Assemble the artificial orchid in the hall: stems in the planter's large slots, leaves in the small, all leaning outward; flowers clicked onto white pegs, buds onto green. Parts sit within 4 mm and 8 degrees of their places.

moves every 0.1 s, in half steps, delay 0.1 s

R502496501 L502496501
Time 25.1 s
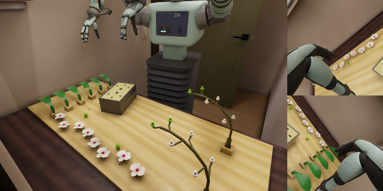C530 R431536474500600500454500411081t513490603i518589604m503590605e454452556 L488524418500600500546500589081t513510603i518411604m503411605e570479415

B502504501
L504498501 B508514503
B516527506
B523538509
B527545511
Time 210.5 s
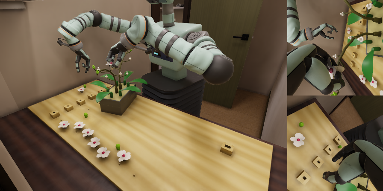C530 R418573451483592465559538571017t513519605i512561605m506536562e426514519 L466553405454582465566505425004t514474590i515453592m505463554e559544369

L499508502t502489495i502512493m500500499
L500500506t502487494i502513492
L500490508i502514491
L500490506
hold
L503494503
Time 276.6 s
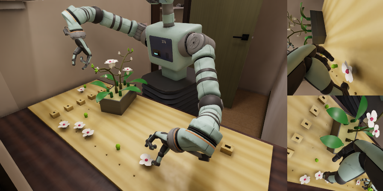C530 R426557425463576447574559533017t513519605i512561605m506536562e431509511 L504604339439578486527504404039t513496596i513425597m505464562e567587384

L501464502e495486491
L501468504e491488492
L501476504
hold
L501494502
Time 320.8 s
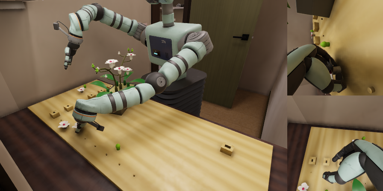C530 R411557426484574434457555572017t513519605i512561605m506536562e433505510 L428615384446584494510500400008t514477591i515450592m505463562e513568399

Lt500496500i500505500
Lt500500499i500501500
Lt500498498i501502498m500500499
Li501503497m500500497
Lt500496499i500504498
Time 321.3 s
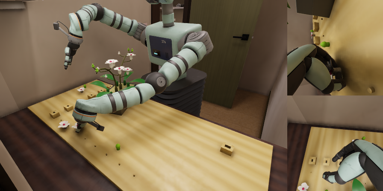C530 R411557426484574434457555572017t513519605i512561605m506536562e433505510 L428615384446584494510500400005t515475590i516452592m506463561e513568399

L506492505t500498499m500500497
L506486505i500503499m500500497
L505480503
L505472503m500500499
L505468503
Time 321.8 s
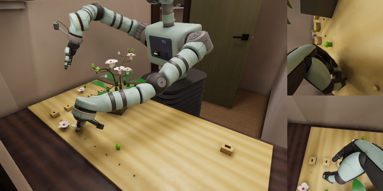C530 R411557426484574434457555572017t513519605i512561605m506536562e433505510 L428612384446584494510499400004t515474590i515452592m506463557e514569399

L504466505
L504472505
hold
hold
hold
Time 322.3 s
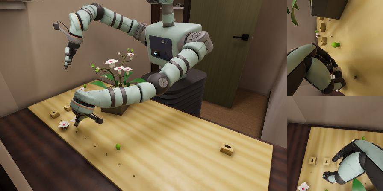C530 R411557426484574434457555572017t513519605i512561605m506536562e433505510 L428607384446584494510499400004t515474590i515452592m506463557e515569397

L508482500502498499500
L516466498
L531450493504496499500
L547438491506494498500
L563430488506494498500
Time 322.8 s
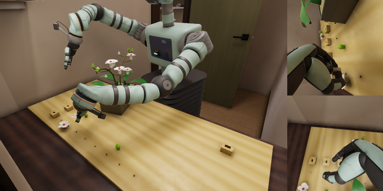C530 R411557426484574434457555572017t513519605i512561605m506536562e433505510 L432599383447585495513502401004t515474590i515452592m506463557e519570394

L572424490506494500500i501504498
L575422493508496500500
L576422497508496498500t500497499i501506497m500500499
L576424503506496498500m500500498
L576424510506498500500
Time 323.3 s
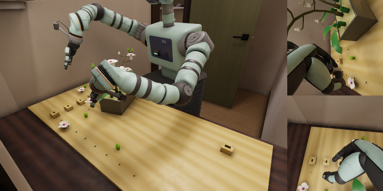C530 R411557426484574434457555572017t513519605i512561605m506536562e433505510 L451579380448585496518506402004t515474590i515453592m506463557e535573384

L574426518506498500500m500499498
L572426525
L569426536504498499500
L566428548
L559432560502500501500
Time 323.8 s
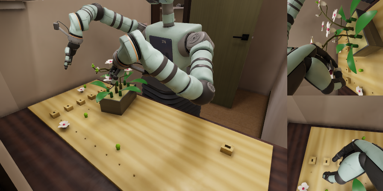C530 R411557426484574434457554572017t513519605i512561605m506536562e433505510 L471560387448585497521509403004t515474591i515453592m506462554e551567375

L550438571
L536444583502502501500
L526450592e489482497
L516458598502504501500
L506466602501504502500
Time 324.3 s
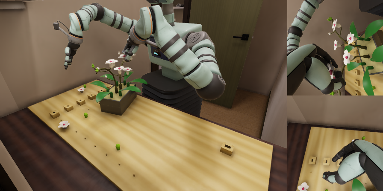C530 R411557426484574434457554572017t513519605i512561605m506536562e433505510 L482545408447584497521510403004t515474591i515453592m506462554e557560372

L496474603499504504500
L489480605
L480486606499506502500e424482518
L474490605499506504500e415486529
L468496605497506505500e414488535
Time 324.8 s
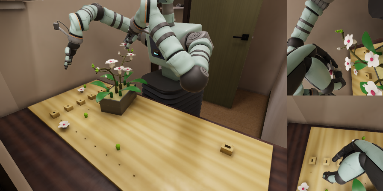C530 R411558426484574434457554572017t513519605i512561605m506536562e433505510 L479541435445583497517508402004t515474591i515453592m506462554e543553374

L465500602497508505500e415488543
L464508593497508505500e421498545
Re503498495 L465514583497506505500e432506547
L471520565497506505500e450514542
L480524547497506503500e468522532
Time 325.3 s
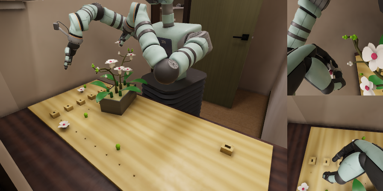C530 R411557426484574434457555572017t513519605i512561605m506536562e433504510 L469543459442581498512505401004t515474591i515453592m506462554e522551385

L489522526
L495518512
L501510504501500502500
hold
hold
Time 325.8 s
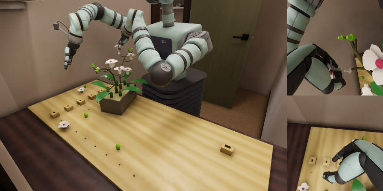C530 R411557426484574434457555572017t513519605i512561605m506536562e434504510 L467549464441581498509504401004t515474591i515453592m506462554e517555389

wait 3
L500498500
hold
L500498500
hold
hold
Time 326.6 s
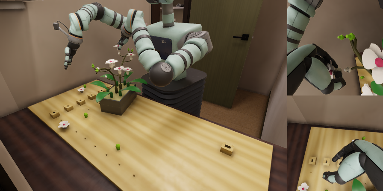C530 R411557426484574434457555572017t513519605i512561605m506536562e434504510 L466549464441581498509504401004t515474591i515453592m506462554e517555389

L506500500501500502500
L510504499
L508506500502500501500
L502506501
L501504502
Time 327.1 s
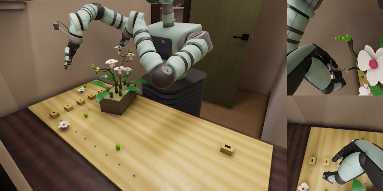C530 R411557426484574434457555572017t513519605i512561605m506536562e434504510 L467550464440580499509506401004t515474591i515453592m506462554e519557389

L499502502
L499502504
hold
L502502501
hold
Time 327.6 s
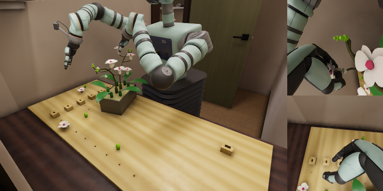C530 R411557426484574434457555572017t513519605i512561605m506536562e434504510 L467551464440580499509506401004t515474591i516454592m506462554e519558389

L502500499
L502500499
hold
hold
L500498500
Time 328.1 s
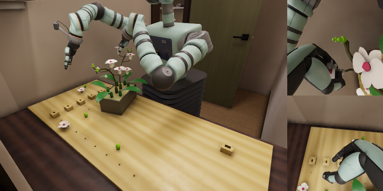C530 R411557426484574434457555572017t513519605i512561605m506536562e434504510 L467552464440580499509506401004t515474590i516454592m506462554e519559389

L498498501
L496500501
hold
hold
hold
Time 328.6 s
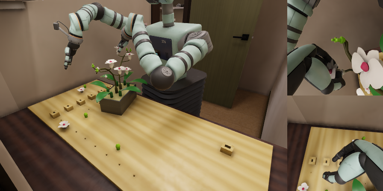C530 R411557426484574434457555572017t513519605i512561605m506536562e434504510 L466552464440580499509506401004t515474590i516454592m506462554e519559389

L500496500501500489500
L498496501502500477500
L498496501502500472500t499497499i501504498
L498496501503498474500t499498499m500501501
L498498501502498479500
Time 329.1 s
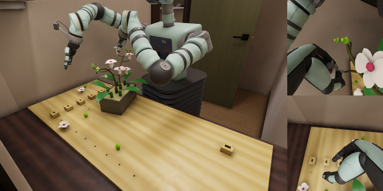C530 R411557426484574434457555572017t513519605i512561605m506536562e434504510 L466552464454589500510506401003t514474591i516454592m506462554e517554389

L500498500501498483500m500501502
L502498499502500491500i500503498
Lt501498499
hold
Li501504498
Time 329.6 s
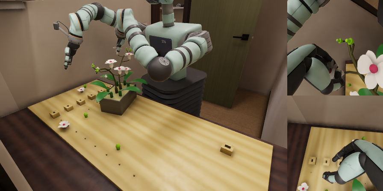C530 R411557426484574434457555572017t513519605i512561605m506536562e434504510 L466552464463593501512506401003t514474590i515453592m506463556e516550390

hold
R501494502497498497500
R499492502494494493500
R498490499489490491500 Lt501497499
R496490495485484485500 Li501505497m500499499
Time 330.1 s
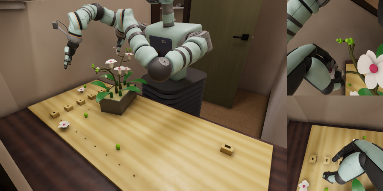C530 R410557426488572432457558569017t513519605i512561605m506536562e433505512 L466552464463593501512506401003t514474590i516453592m506463556e516550390

R499494490482480482500
R504494484479478479500e465576516 Lt500498499i500504498e500502500
R510492483479478477500e458630506 Lt501498499e497510505
R509492487481480476500e469658486
R508492491483480476500e493656467 Lm500501501
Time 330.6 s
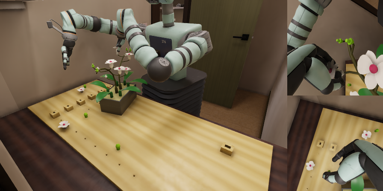C530 R412555422515559421458576549017t513519605i512561605m506536562e425521517 L466552464463593501512506401003t514474590i515454592m506462555e516551390

R512494492483480476500e514638454
R519496494484482473500e525604451 Lt500497499
R524498495487482470500e527572457 Lt500498499
R529496498491484469500e519538472
R534496501495486468500
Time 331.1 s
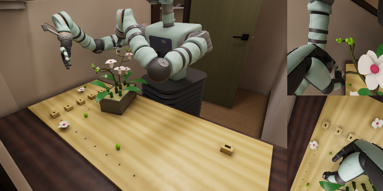C530 R417553420543540419473591531017t513519605i512561605m506536562e427552507 L466552464463593501512506401003t515474591i515454592m506463556e515551390

R539496505501490466500
R543498513507496467500
R542500515514506469500
R540500518518514474500
R535500519521518477500
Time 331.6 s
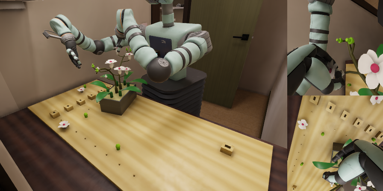C530 R427553422554530421501593536017t513519605i512561605m506536562e427554507 L466552464463593501512506401003t515474591i515454592m506463556e515551390

R532502518522522481500
R528502517521526486500
R523502516519528488500
R521502515520528490500
R521504515520528490500
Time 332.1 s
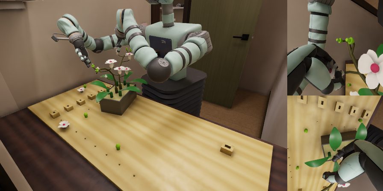C530 R434555427540538417524583550017t513519605i512561605m506536562e425553513 L466552464463593501512506401003t515474591i515454592m506463556e515551390

R520502513519530493500
R518502512517530495500
R515502510515528496500
R513502511515526496500
R510502507512522497500
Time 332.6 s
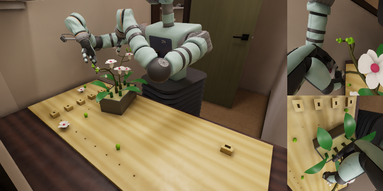C530 R438557430519550416544572553017t513519605i512561605m506536562e423550517 L466552464463593501512506401003t515474591i515454592m506463556e515551390

R508504506508516498500
R508506506506510500500
R507508504
R505506503
hold
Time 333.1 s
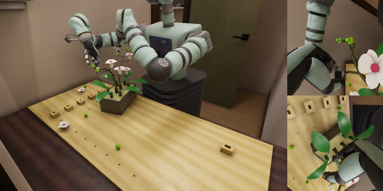C530 R439559431510555417551569552017t513519605i512561605m506536562e423548518 L466552464463593501512506401003t515474591i515454592m506463556e515551390

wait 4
R504496499
hold
hold
hold
L501496502505500488500
